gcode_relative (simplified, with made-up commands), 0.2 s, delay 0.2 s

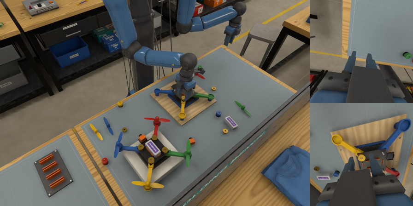R 428 -17 900, 0 0 -100, -99 -15 0, 46. L 191 481 910, 0 0 -100, 18 -98 0, 33. Base. Camera 984 -478 1720, -55 29 -78, 47 88 0

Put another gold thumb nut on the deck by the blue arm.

T1 G91 G1 X0.3 Y-36.8 Z1.6 A0.0 B0.1 C14.1 S46.0
